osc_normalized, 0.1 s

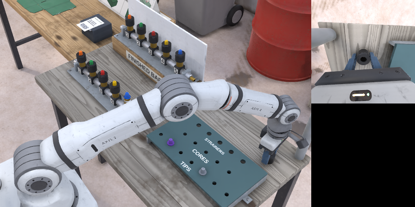R 738 -233 19, 0 1 -100, -98 -19 0, 40. Base. Camera -29 -668 1048, 41 59 -70, 82 -58 -1

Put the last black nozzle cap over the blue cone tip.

[0.000, 0.000, 0.000, 0.000, 0.000, 0.000, 0.99, 0.000, 0.000, 0.000]
